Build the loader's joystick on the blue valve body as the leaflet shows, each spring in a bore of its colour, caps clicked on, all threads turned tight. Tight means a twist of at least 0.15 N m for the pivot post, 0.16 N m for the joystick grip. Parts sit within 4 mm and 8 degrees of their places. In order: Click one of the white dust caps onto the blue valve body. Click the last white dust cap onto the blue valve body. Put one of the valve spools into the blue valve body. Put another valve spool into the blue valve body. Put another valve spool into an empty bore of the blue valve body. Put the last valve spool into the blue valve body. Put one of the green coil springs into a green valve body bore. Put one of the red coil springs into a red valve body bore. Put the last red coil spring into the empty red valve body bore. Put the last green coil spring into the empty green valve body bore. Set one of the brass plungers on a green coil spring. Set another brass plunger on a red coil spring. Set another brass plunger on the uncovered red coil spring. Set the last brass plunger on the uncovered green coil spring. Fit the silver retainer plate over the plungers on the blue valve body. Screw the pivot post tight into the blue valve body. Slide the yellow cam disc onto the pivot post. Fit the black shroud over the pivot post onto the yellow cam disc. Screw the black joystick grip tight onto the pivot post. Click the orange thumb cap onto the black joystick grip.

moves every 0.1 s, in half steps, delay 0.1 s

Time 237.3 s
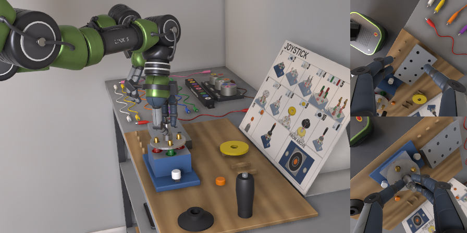C522 R489614522506595530520470593014t500484644i512514646m488516646e430542459 L474614581495600495573507568063t500541645i512461647m488460647e387567531

R506498498500354500500
R504498499500354500500
R504498501499354498500
R503498503499354498500
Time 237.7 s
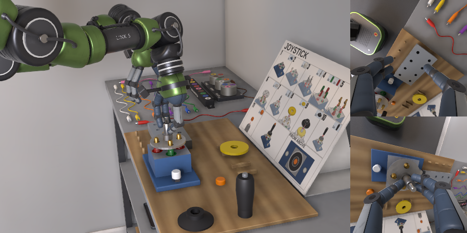C522 R490614522482595525444469577014t500484644i512514646m488516646e431541459 L474614581495600495573507568063t500541645i512461647m488460647e387567531

R503498503499356498500
R501498504499356498500
R499498504501356498500
R497498505501360498500i500497500
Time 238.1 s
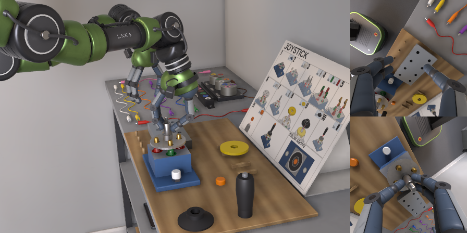C522 R490614523470595503405470511014t500484644i512514646m488516646e432539460 L474614581495600495573507568063t500541645i512461647m488460647e387567531

R497498503502382499500
R499498502502410499500
R498498501500440500500
R498498499499464498500
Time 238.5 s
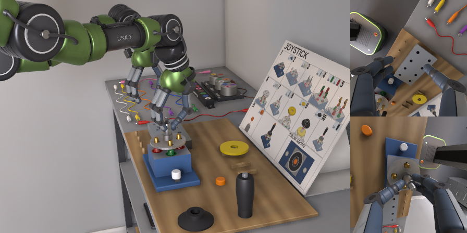C522 R490614524474595485418470451014t500484644i512515647m488516646e432539461 L474614581495600495573507568063t500541645i512461647m488460647e387567531

R497498497499482498500t500501500
R497498497502492499500
Ri500496498
hold
